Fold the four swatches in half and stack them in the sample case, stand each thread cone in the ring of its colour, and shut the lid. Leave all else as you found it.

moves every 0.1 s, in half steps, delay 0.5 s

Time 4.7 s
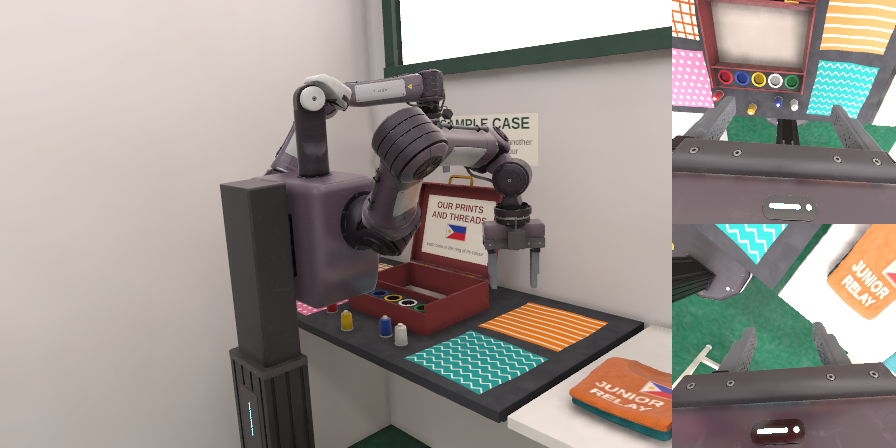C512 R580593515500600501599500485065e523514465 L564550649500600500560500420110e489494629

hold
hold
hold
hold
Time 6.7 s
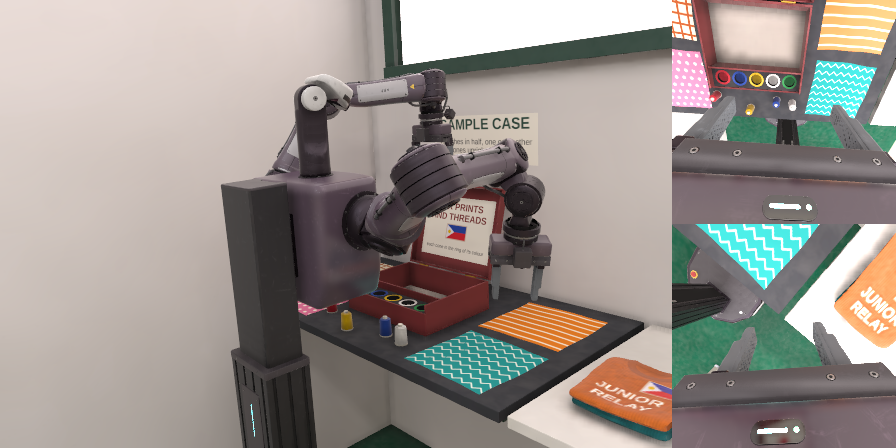C512 R582601521495598520599508487065e530528456 L565550649500600500559500420110e491495627

R483528576515480504500e568558520
R480526576510476503500e576548527
R479526572507474501500e577536535
R478524567504474498500e573524543
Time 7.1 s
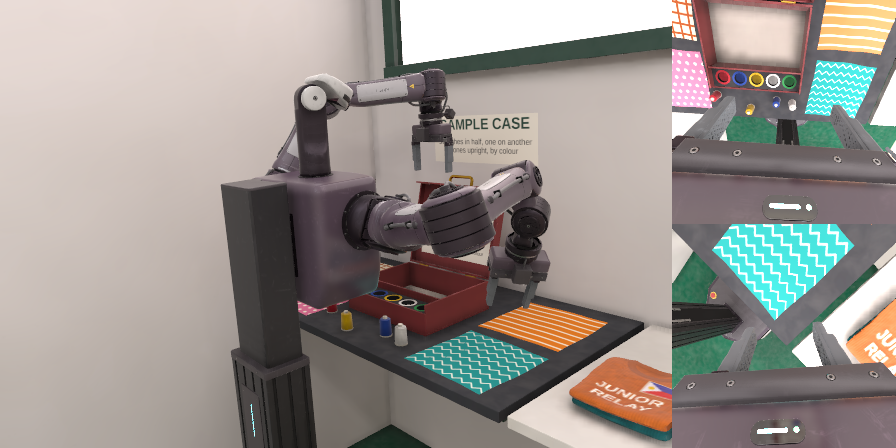C512 R581610534487592536599516497065e539543453 L565550649500600500559500420110e491495628

R480522558499474494500e571510549
R482522549493474492500e570498553
R487522538490474490500e563486555
R493522528488476486500e555476553 Le505502497
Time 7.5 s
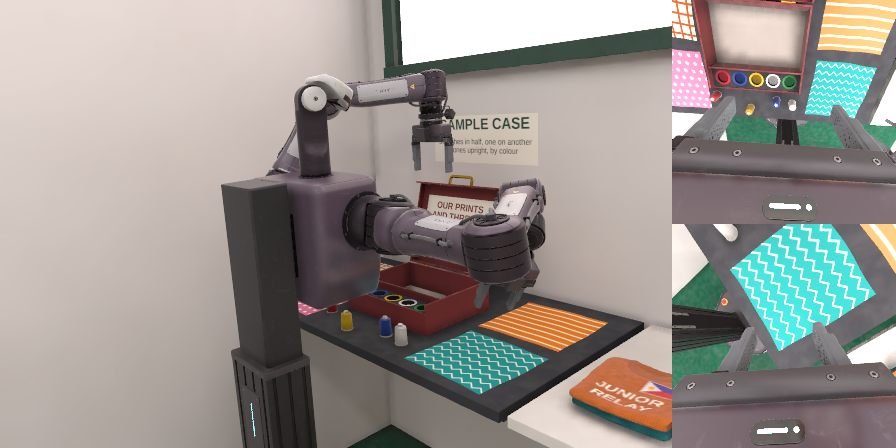C512 R578616551477588542597518515065e554556457 L565550649500600500559500420110e491495627

R502520517487478484500e546466552
R509516505485482483500e536460549
R514514498484484482500e531458545
R521512493482486481500e527454544
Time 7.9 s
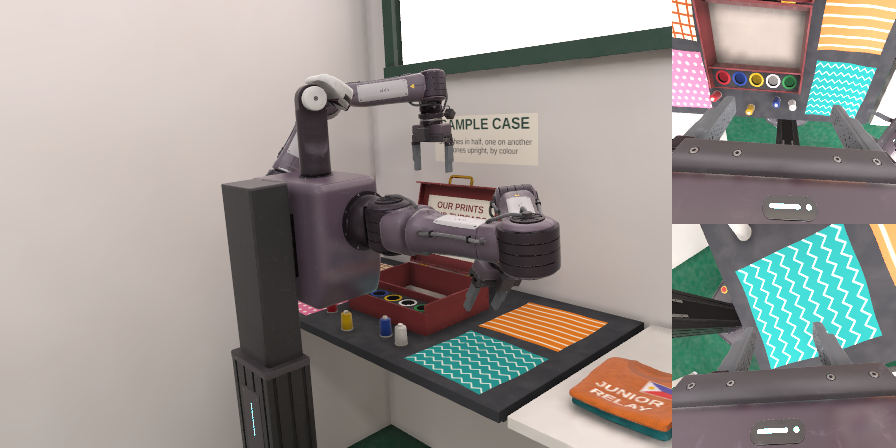C512 R574622564473590533592515537065e573557470 L565550649500600500559500420110e491494628

R526510487484488482500e516450541
R528506484485492483500e510454533
R526500483487494484500e506462528
R524498483488496486500e503466525
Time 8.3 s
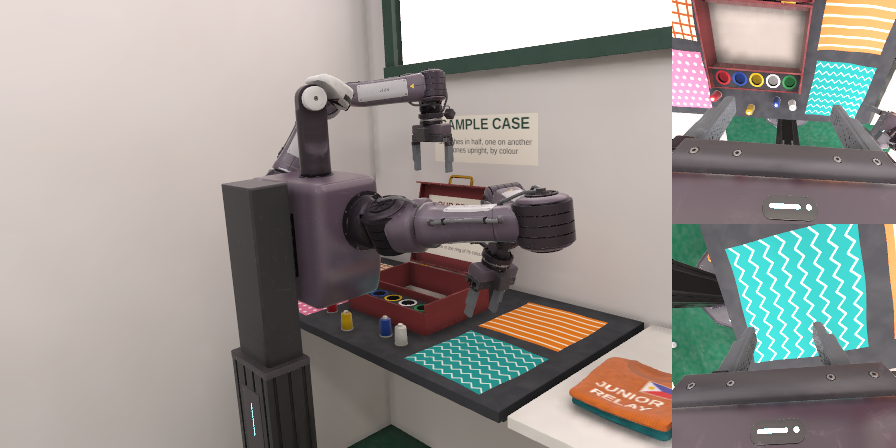C512 R577627566481596518587508549065e582549481 L565550649500600500559500420110e491495628

R520498485490496487500e502474520
R516498490493498489500e500476516
R509498492495498493500
hold
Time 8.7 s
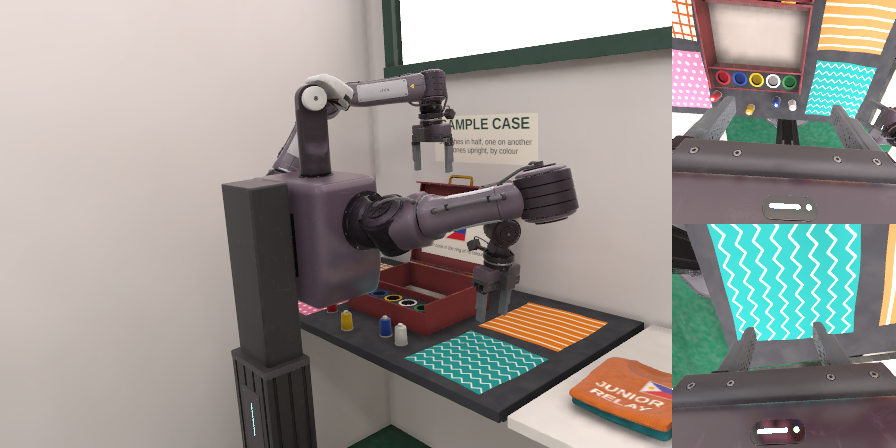C512 R582628563491599507584504554065e584541486 L565550649500600500559500420110e491494628

hold
R497498500 L496502499500500500460
R497500500 L495508496500504500460
R497502500 L496516492500508500460
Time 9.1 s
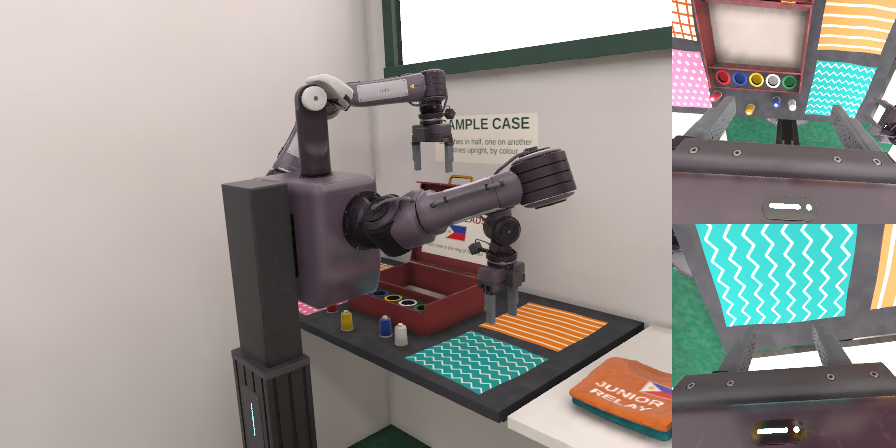C512 R587628560500600501583500556065e584535490 L565550649500600500559500420110e491494627

R496504502 L496526486500512500500e486500527
R496506502 L494534482500516500468e481498531
R497506500 L493540477498520499500e482500532
R498508499 L497548472498524499500
R497512500 L498558468501528498500
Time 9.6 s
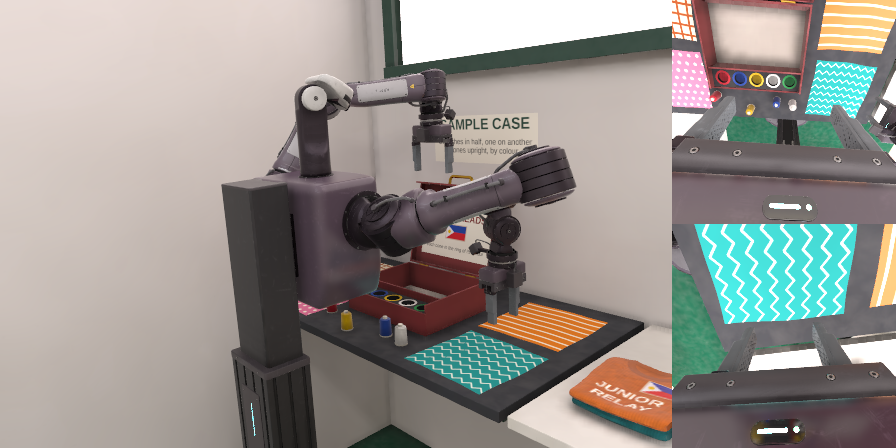C512 R587628560500600500583500556065e584535491 L565551648500600500558500419110e491495629

R497514500e506510505 L497566465500530500500
R498512499e508518503 L494568465500530500500
R500512500e507518501 L494566465498532499500
R497514500 L496566463498532499500
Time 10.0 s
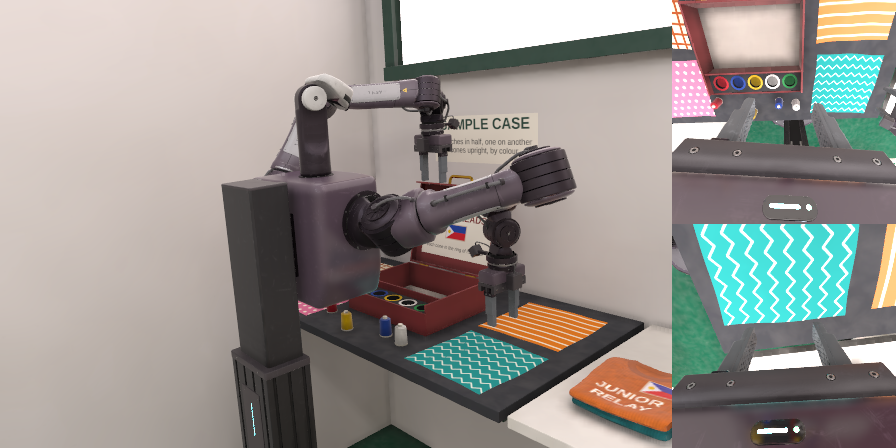C512 R587630560500600500583500556065e584535491 L564558644499600500548500412066e486494635

R496512502 L494566462500532500500
R497512500 L496566463500532500500
R497514498e505512504 L496566463498530499500
R497512500e506518502 L496566463498530499500
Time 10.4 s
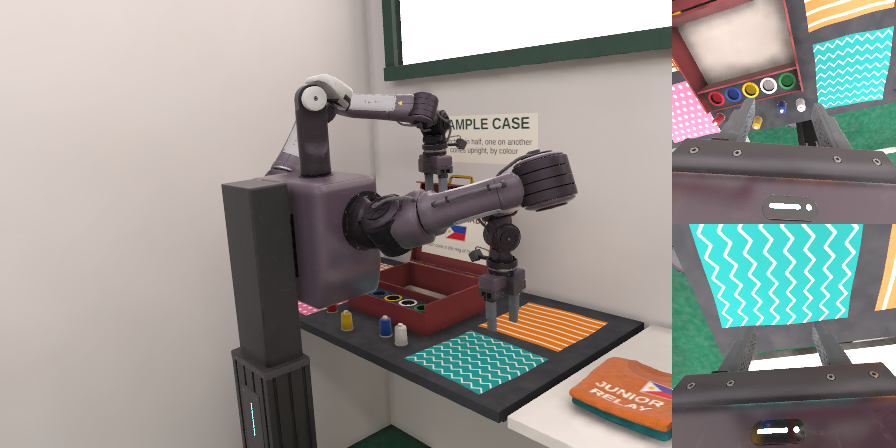C512 R587633560500600500583500556065e586538491 L564574636499600501525501403066e487498645

R497512500500502500500e506516502 L494566465500532500500
R497512500 L494568465500532500500
R497514500 L497568465500532500500
R497514500 L496566463500532500500
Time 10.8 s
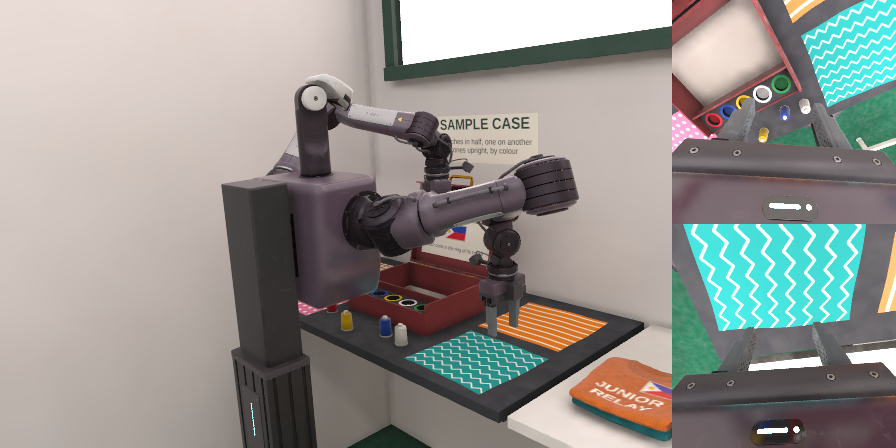C512 R587636560500600500583500556065e586539492 L564587629499600500503500400066e490502648

R497512500 L496566463498530499500
R497512500 L494566465498530499500
R497512500e505512504 L494566465501532498500e536524477
R497512500e504516501 L497566465501532498500e538524471
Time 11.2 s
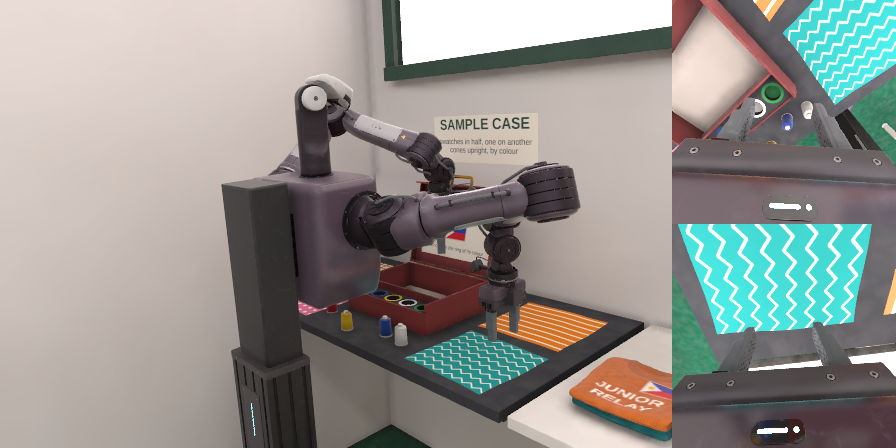C512 R587640560500600500583500556065e587543492 L564605619499600500476500403066e498508648

R498514499e503516502 L499566463498532499500e538530474
R497514500 L497566462498532499500
R497512500 L496566466500530500500e538544481
R497510500 L496558469500528500500e537556496
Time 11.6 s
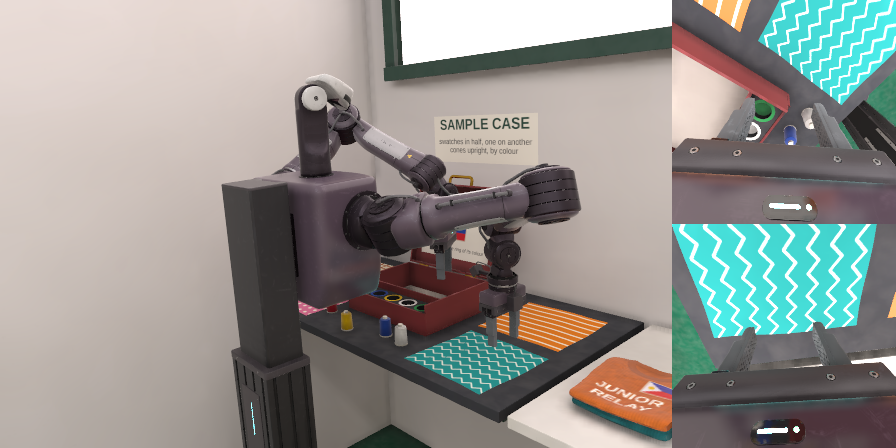C512 R587643560500600500583500556065e588544493 L564618612499600500456500410066e504512646

R497510500e503512502 L497552472498524499500e532560502
R497508500e503516500 L496544476498520499500e526554503
R497506500e503514500 L495536481501518498500e520546500
R497504500 L497526485501514498500e515536497
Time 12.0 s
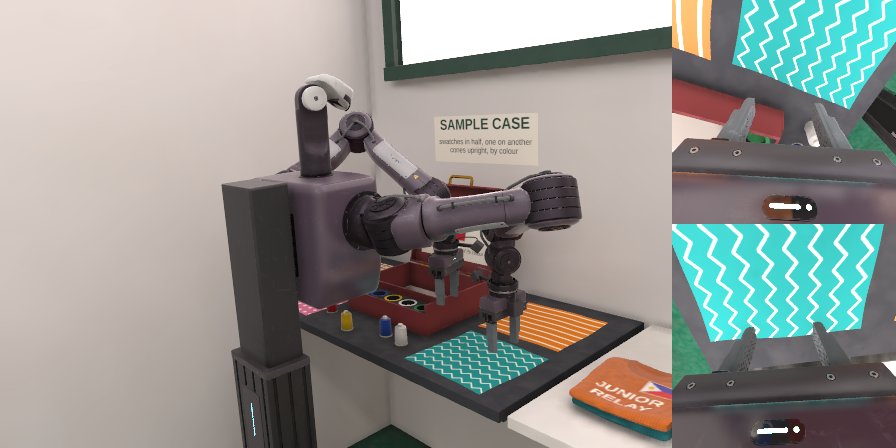C512 R587646560500600500583500556065e588547493 L564633604500600500435500424066e512519640

L497518488500508500500e510526497
R497500500 L497508495500504500500e506516499
hold
hold
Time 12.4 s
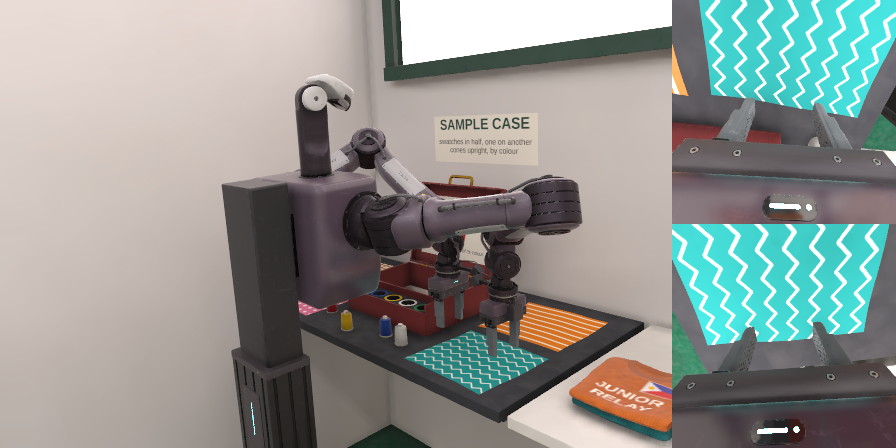C512 R587649560500600500583500556065e589549493 L563645598499600500422499438066e519530640

hold
hold
hold
L496498502
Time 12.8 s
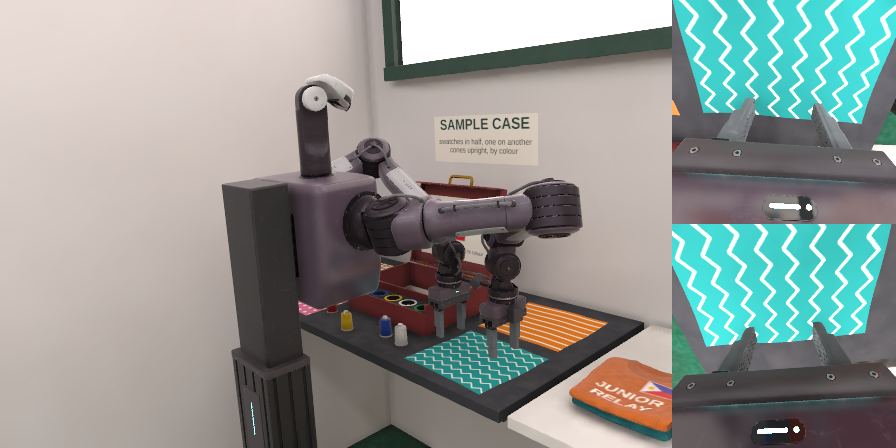C512 R587650560500600500583500556065e589550493 L563650595500600500417500444066e521536640

hold
L497498500
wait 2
R497512500 L497512500e505518504
R496526499 L496526499e508538509
R496530499 L496530499e508542509
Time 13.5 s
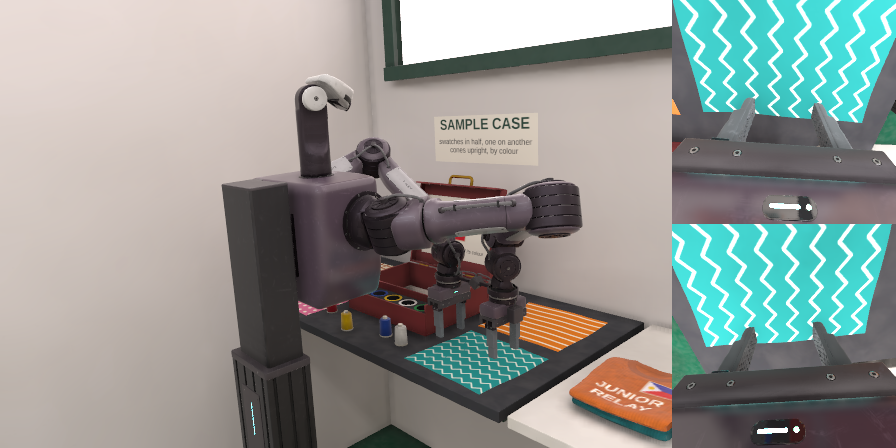C512 R587650560500600500583500556065e589550493 L563650595500600500417500444066e521536640

R497526500e503518505 L498526499e507536508
R496522499501498498500e503522502 L498522499e505530504
R497520498e503518502 L496520499e504528501
R498516499e503512505 L496518499e504520498
R497512500 L497514500
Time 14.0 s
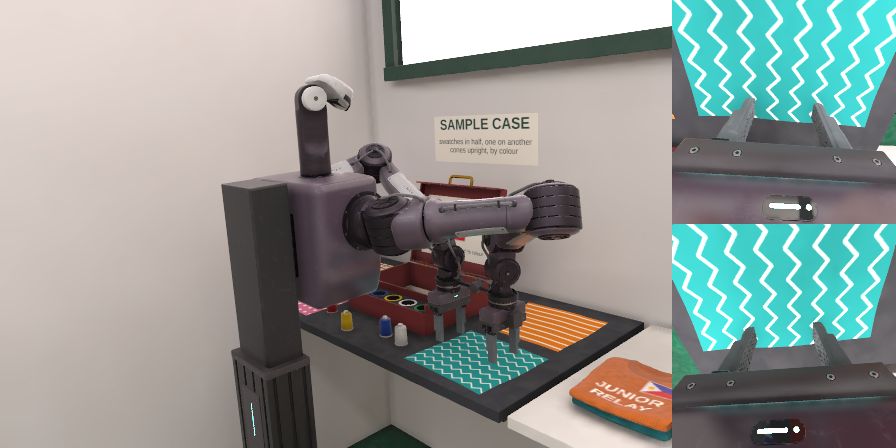C512 R587654560500600500583500556065e590551495 L563654595500600500417500444066e522542641

R497510500 L497512500498500499500
R497508500 L497508500
R497506500 L497506500
hold
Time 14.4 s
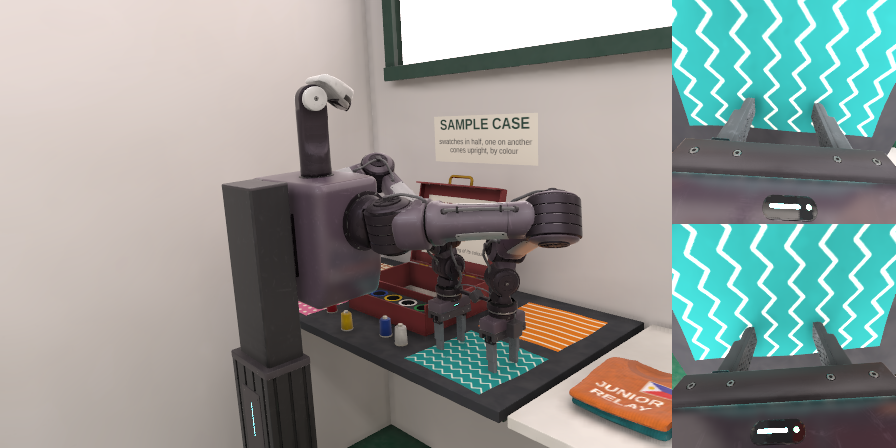C512 R587659560500600500583500556065e590555495 L563659595500600500417500444066e523547642

R497508500500500500500 L497508500
hold
hold
R497506500500500500493 L497506500500500500492
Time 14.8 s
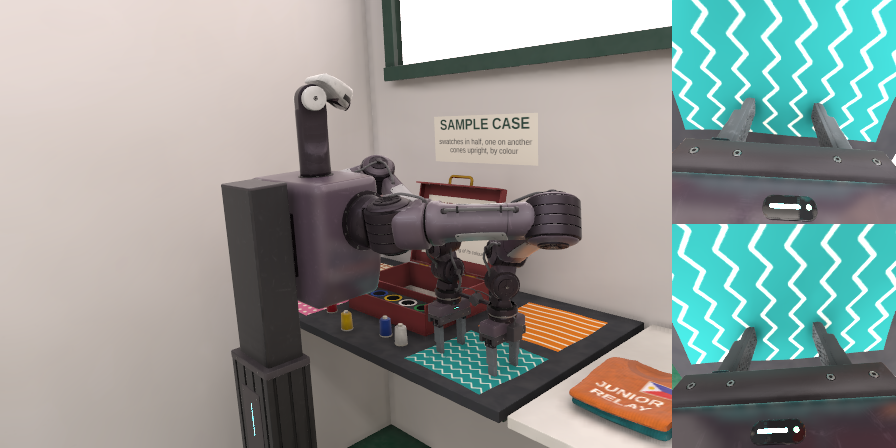C512 R587661560500600500582500557065e590555495 L563660595500600500417500444066e523548642

R497506500500500500490 L497506500500500500490
R497504500501500498490 L497506500500500500490
L497506500500500500490
L497506500500500500495
R498504499500500500497
hold
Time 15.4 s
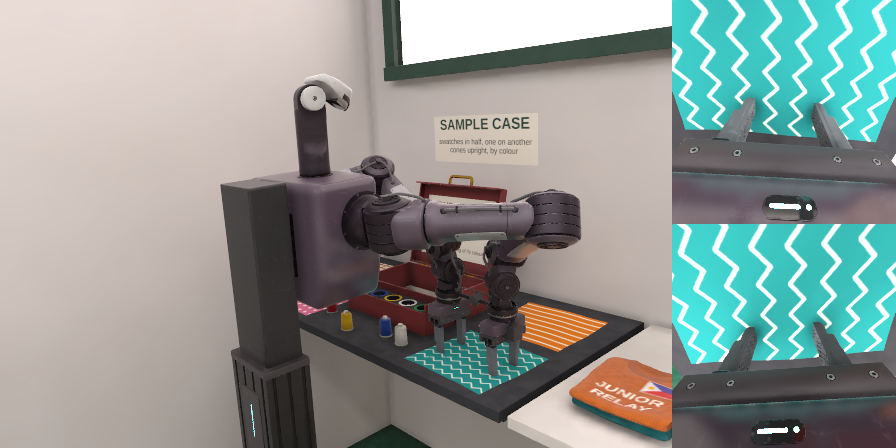C512 R587661560500600500582500557065e591555496 L563660595500600500417500444066e523549642

hold
R498504499501502498492 L497506500500500500492
hold
R500506500500500500493 L497506500500500500493
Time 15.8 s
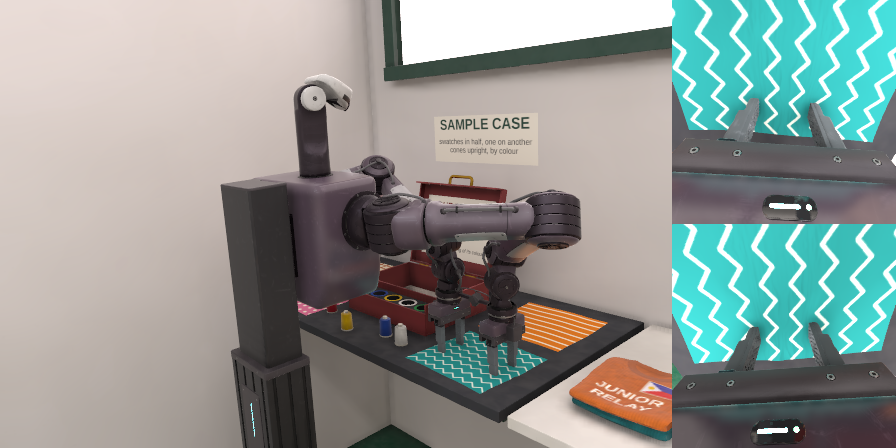C512 R587661560500600500582500557056e591556496 L563660595500600500417500444054e523549642

hold
hold
hold
hold
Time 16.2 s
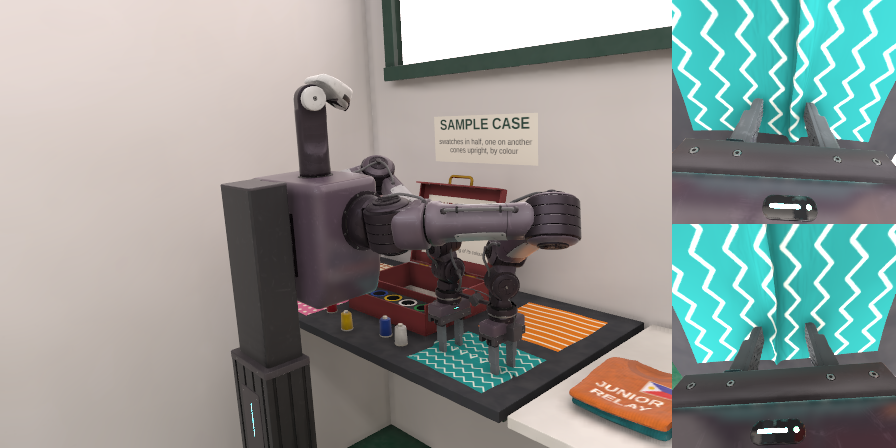C512 R586661560500600500582500557046e590556495 L563660595500600500417500444047e523549642

R499504502500500500494 L497506500500500500493
hold
hold
hold
R498504499501500498493 L497506500500500500492
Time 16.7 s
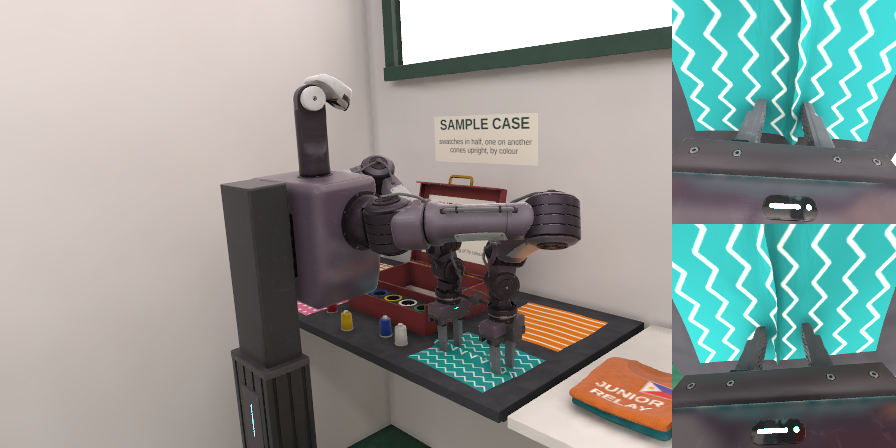C512 R586661560500600500582500557040e590556495 L563660595500600500417500444041e523549642

hold
R500506500
hold
R500506500498500499494 L499506502500500500494
hold
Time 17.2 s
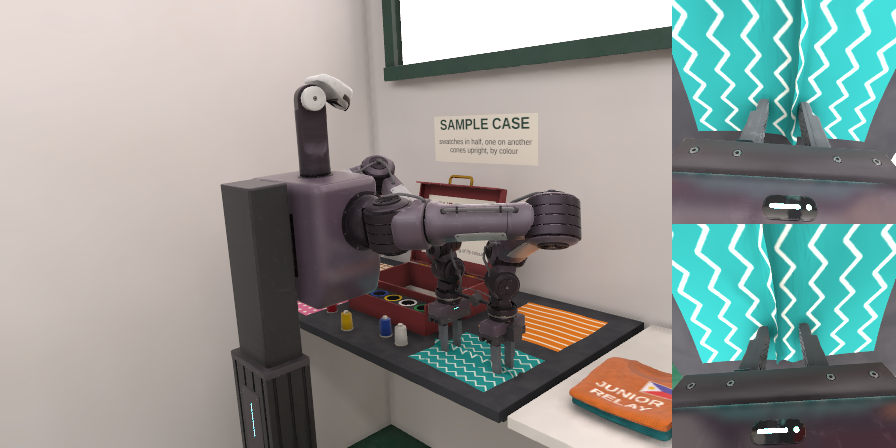C512 R587661560500600500582500557034e591556495 L563660595500600500417500444035e523549642

hold
hold
R500504500500502500492 L498506503500500500492
hold
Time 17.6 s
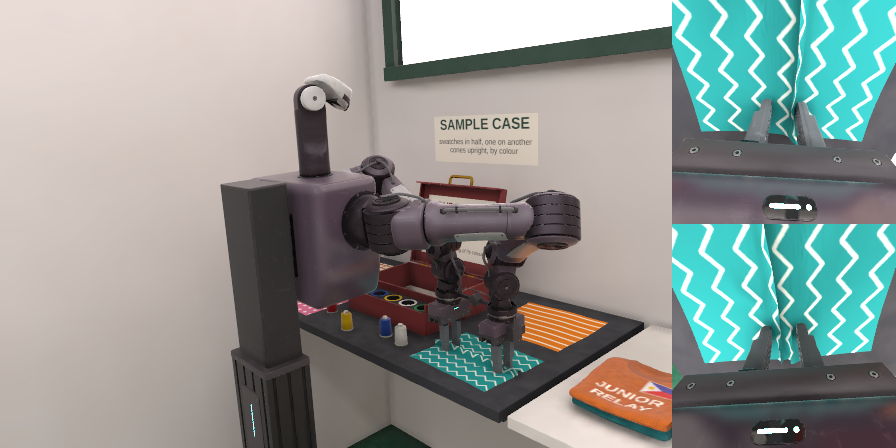C512 R586661560500600500582500557023e591556496 L563660594500600500417500444023e524549642

hold
R500506500501500498500
R500506500501500498494 L496506502500500500494
hold
hold
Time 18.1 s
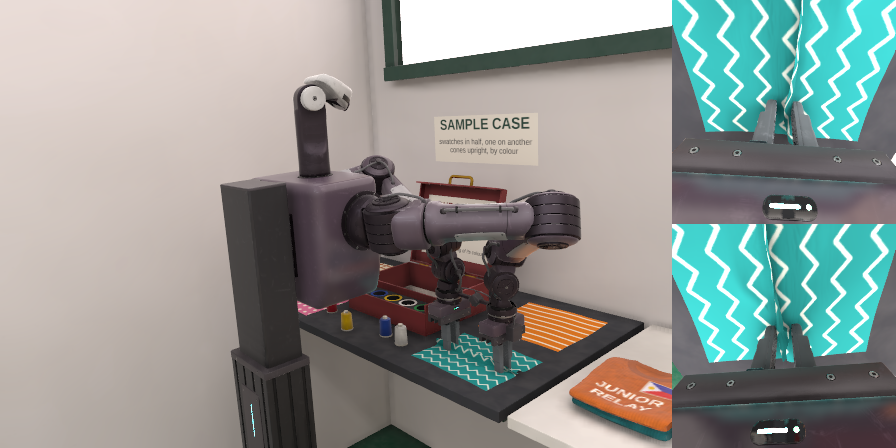C512 R587661560500600500582500557016e591556496 L563660595500600500417500444016e523549642

hold
R500504500500500500495 L497506500500500500495
R500504500500500500495 L497506500500500500495
hold
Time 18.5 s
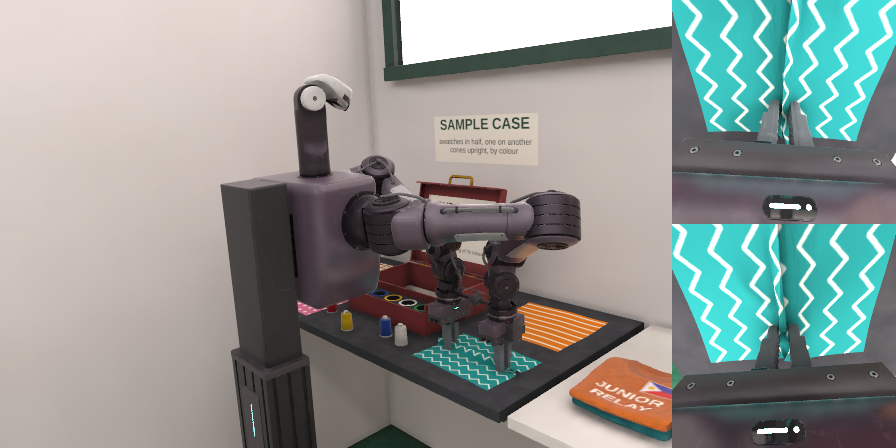C512 R586661560500600500582500557011e590556495 L563660595500600500417500444011e523549642

hold
hold
hold
hold
hold
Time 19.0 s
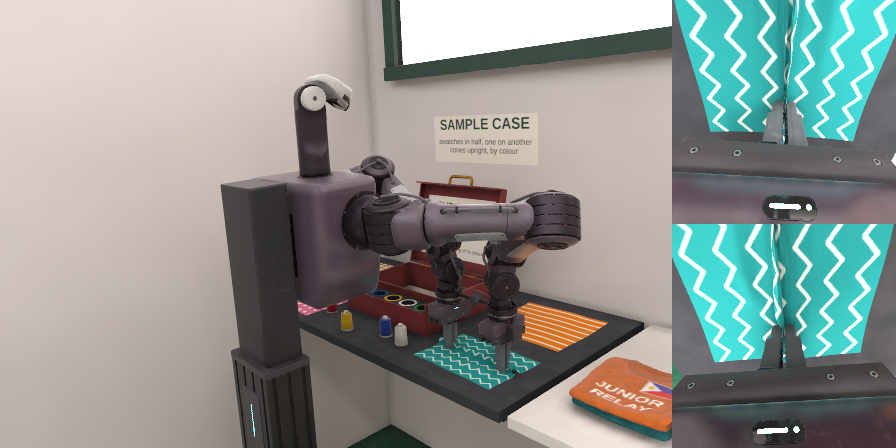C512 R586661560500600500582500557003e590556495 L563660595500600500417500444003e523549642

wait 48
R500498500500502497500 L496498502
R500488500 L496488502
R498476499500502500500 L499476502
R496464499 L496464502
R496456499 L494456501
R497450500 L496450499
R499446502 L497446500e492466501
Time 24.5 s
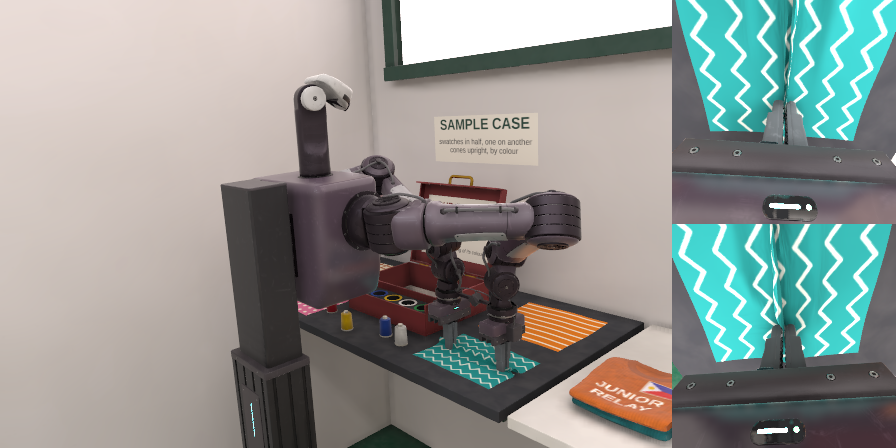C512 R587660560500600500583500556003e590555495 L563660595500600500417500444003e523548642

R500444500 L499444502e490464500
R498444499 L497444500e489468501
R497444500 L496446502e489474504
R498444503e496472499 L498446503e489470501
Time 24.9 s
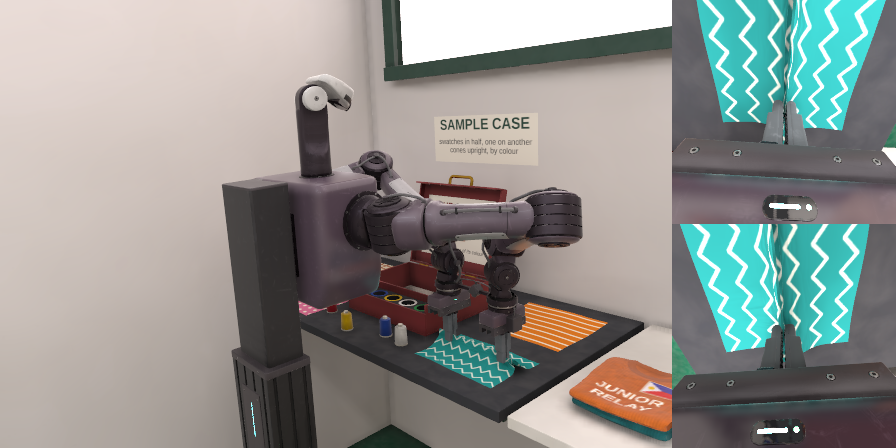C512 R587652560500600500583500556003e589553492 L563652595500600500417500444003e521543644

R501444506500500497500e495462503 L499446507
R506444512501498496500e495458509 L506444512501498498500
R511444521502498497500e496456515 L508442519502498497500
R516444528502498497500e497454520 L511444524504498495500
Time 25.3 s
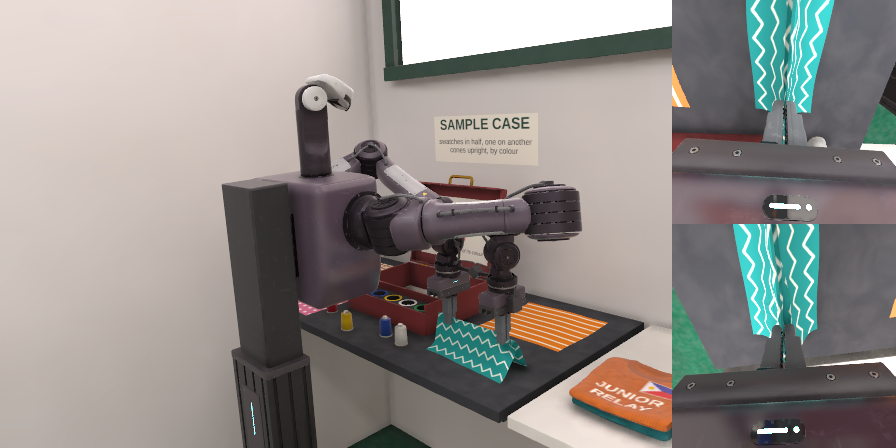C512 R587641560500600500583500556003e587550490 L563641595500600500417500444003e519537645

R520446533504496495500e498460522 L514448531505496494500
R520452536503496492500e501468524 L517452534505496494500
R521458537503498492500e503474528 L518458535504498495500
R520466539504498495500e501470531 L517466536504498495500
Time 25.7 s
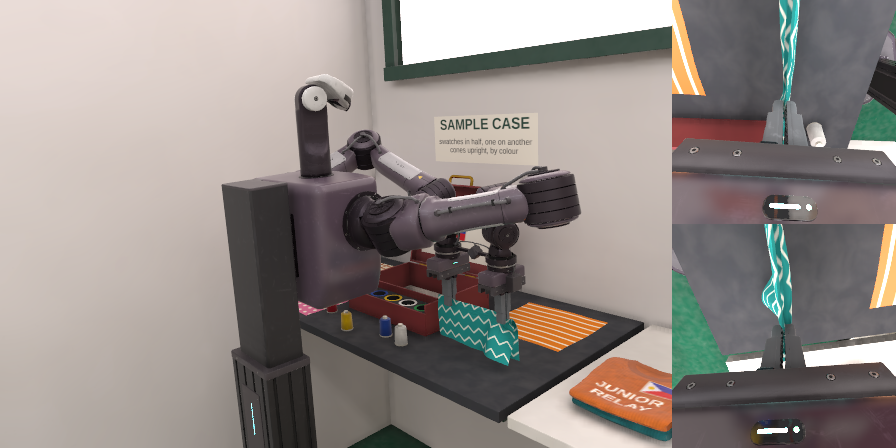C512 R588627562502600501583498556003e586540490 L564627597501600500418501443003e515527646

R519472540502498497500e500466536 L517472539504498495500
R518476542502498497500e500470538 L517478544504498495500
R520480546504498495500 L515480545
R518484548 L517484546502498497500
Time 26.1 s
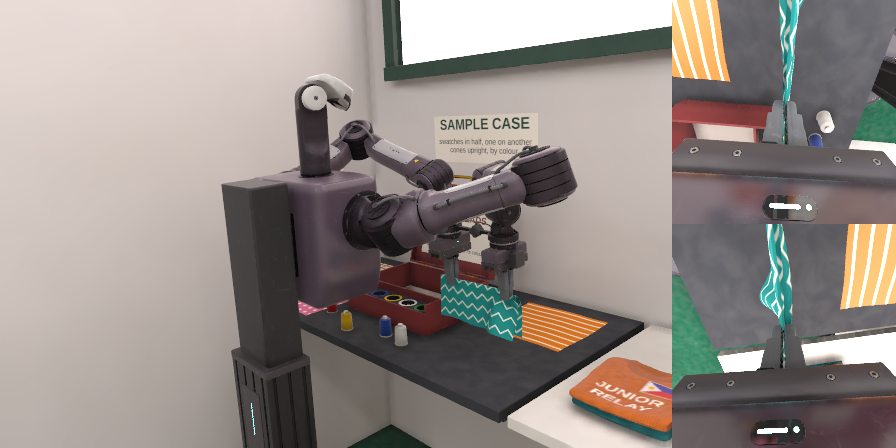C512 R592618568506600504581493558003e585534494 L567617602505600503419506441003e511523647

R517488546502500497500 L517488546502498497500
R515490542502500497500 L515492542502500497500
R513494536502498497500 L510494536502500497500
R509496527 L506496528
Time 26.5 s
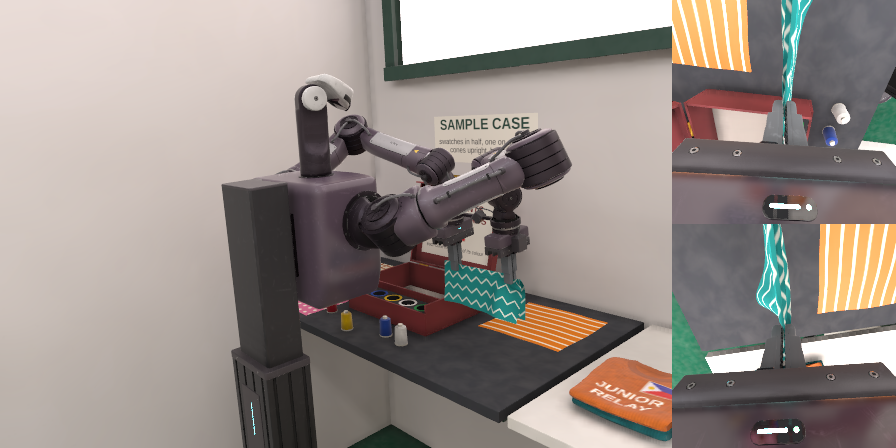C512 R598611578509599506580490559003e585526503 L572611612509599506420511440003e507519650

R505496519 L505496519
R500498510 L500498510
L498500503
R498498499
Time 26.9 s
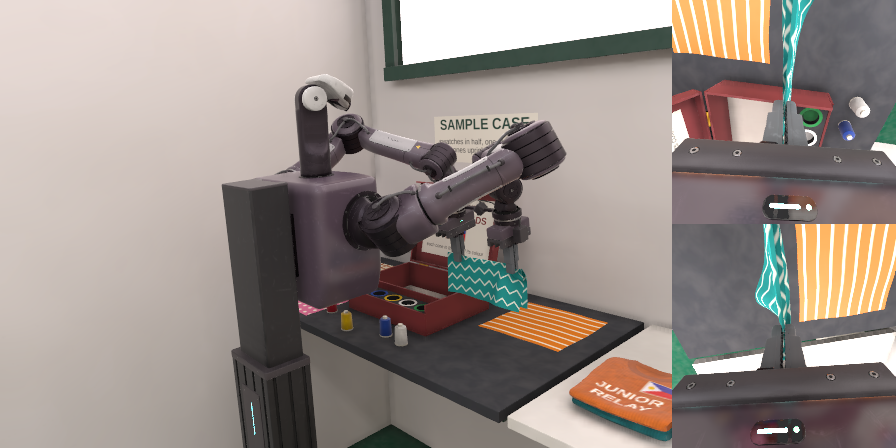C512 R602608588511599508579487559003e587524511 L576608622510599508421513440003e506519652

hold
hold
hold
hold
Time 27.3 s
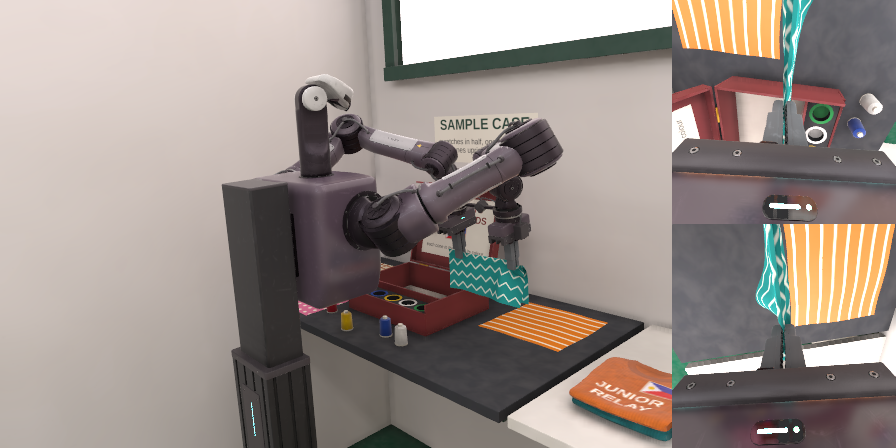C512 R603608592511599508579486560003e587524514 L578608625511599508421513440003e505519652

hold
R494498511500500497500 L495498509501498498500
R493498522501500496500 L494498521502498497500
R491498534502500497500 L491498534504500495500
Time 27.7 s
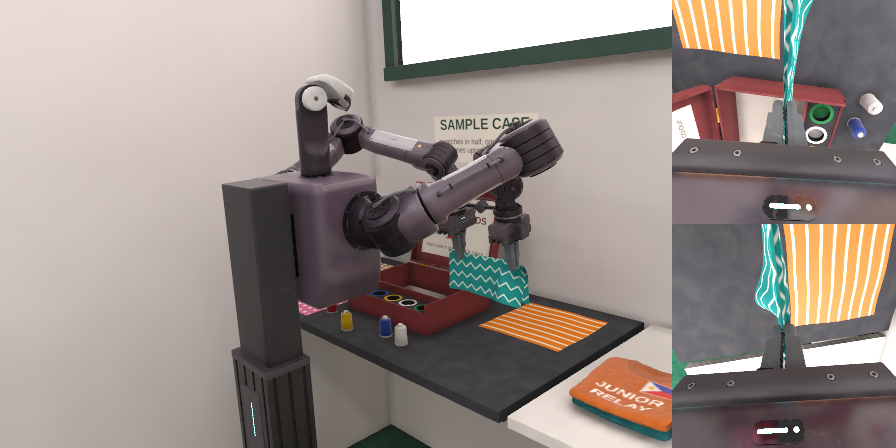C512 R604608592511599508579486560003e587524514 L578608625511599508421514440003e505519652

R491498544504500495500e500492538 L491498544504500495500
R491498554505500494500e497490549 L489498555505500494500
R489498563505500494500 L488500564505500494500
R485498570506500492500 L484500572506500492500
R485496574506500492500 L485498574506500492500e464496530
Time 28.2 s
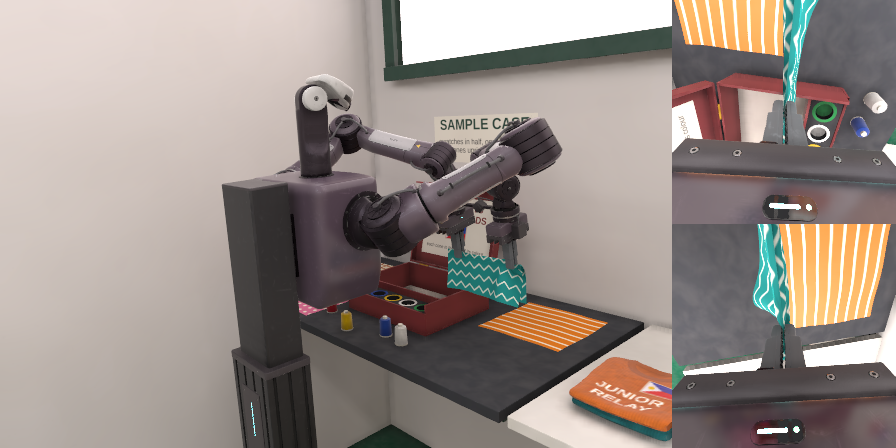C512 R603608596513599509579484560003e587524517 L577608629513599510422516440003e503519655

R482498575506500492500 L482498575506500492500e462496529
R482498575507500491500 L482496575506500492500e462500529
R480498574506500492500 L480498574506500492500
R480496574506500492500 L480498574506500492500
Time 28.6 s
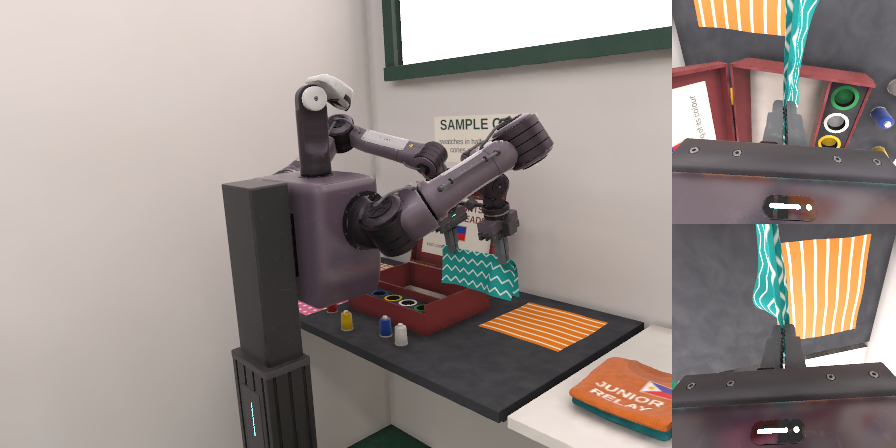C512 R601608608517598512578479559003e587522525 L576608641517598513423521440003e499518659

R479498572506500492500 L480498574506500492500
R479498572506500492500 L479498572506500492500
R476498573506500492500e470506568 L475498574506500492500
R475500574506500492500e464506568 L475500574506500492500
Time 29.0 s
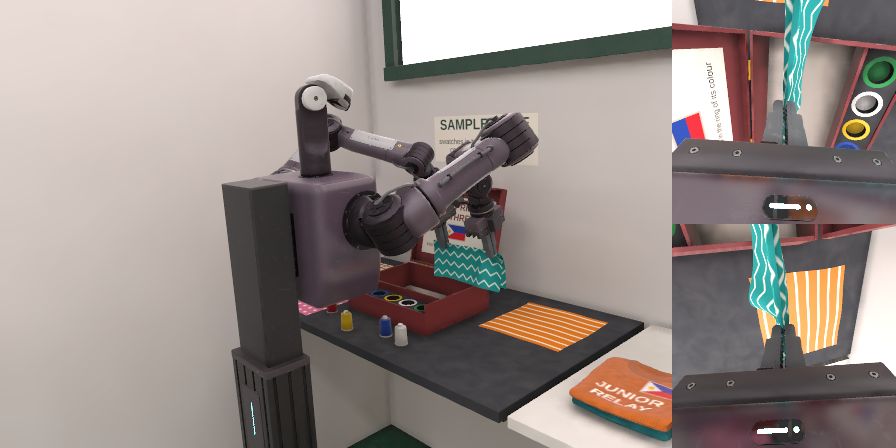C512 R598608625523596517576471558003e585522539 L572608658523596517424528442003e490518666

R473502576506500492500 L472504575505500494500e458530531
R473506573506500492500 L473506573505500494500e457542535
R476508565506500492500 L477508568506498492500e462544531
R481514559506500492500 L480512561508498493500e470534522
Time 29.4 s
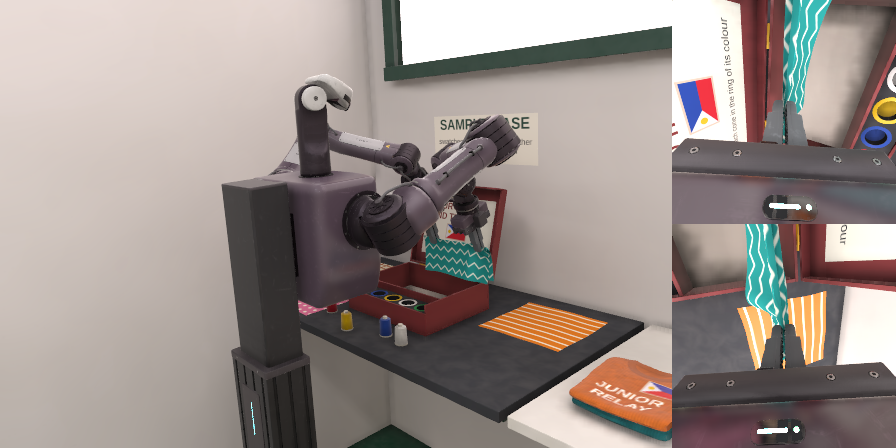C512 R594608641528594521575465556003e580523553 L568608675528594521426535443003e480519673

R486532550505498494500 L484532549507500495500e478542521
R490552538505498494500 L492552539505500494500e486560524
R497562520505500497500 L496560525504500495500e494558521
R499562507 L497560508
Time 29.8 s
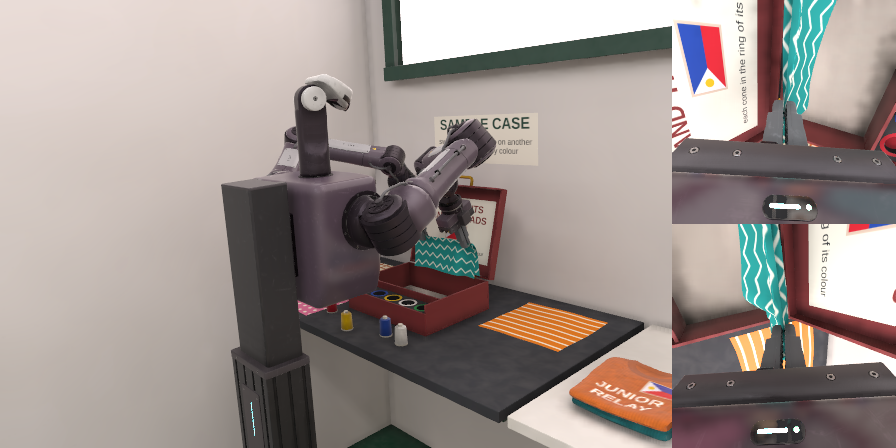C512 R587609660534591525572458555003e570526571 L562610694534591525428542445003e466527682

R500552497 L500552497
R499542494 L499544494
R498532496 L498532496
R498524496 L498524499
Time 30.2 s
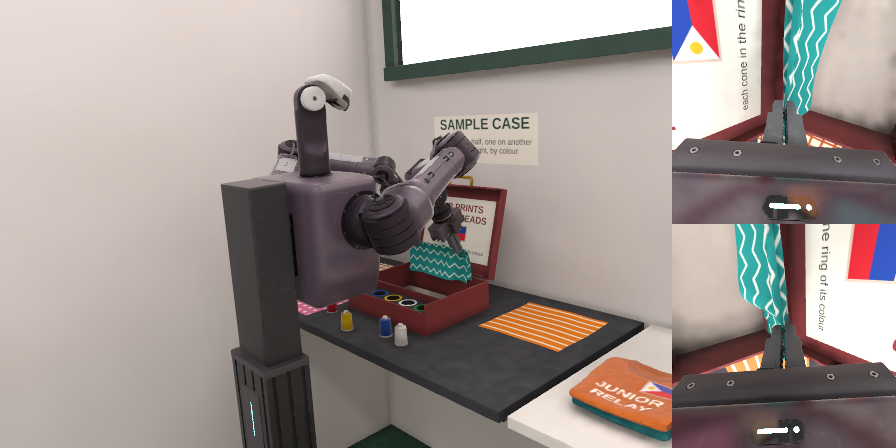C512 R585618669537589528570453554003e565532578 L559618703537588528430547446003e462535685

R498512496 L498512499
hold
hold
hold
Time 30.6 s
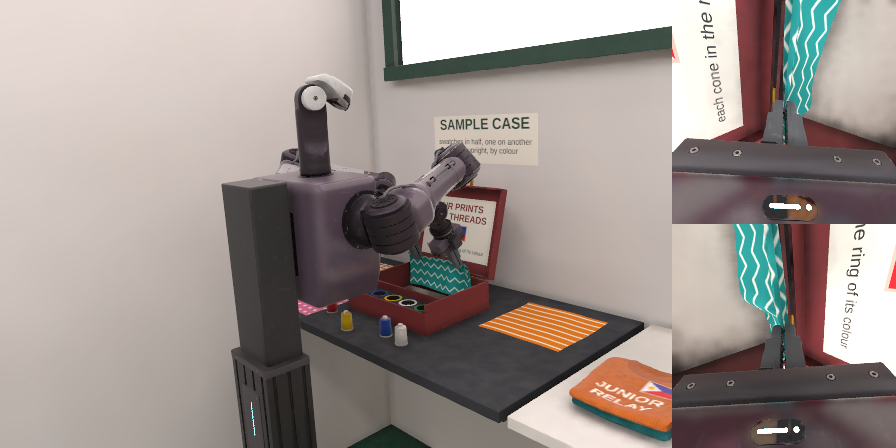C512 R585630670537588528570453553003e566540581 L559630703537588529430547446003e463543687

hold
hold
R502498494 L501496496
R503498492 L502496494
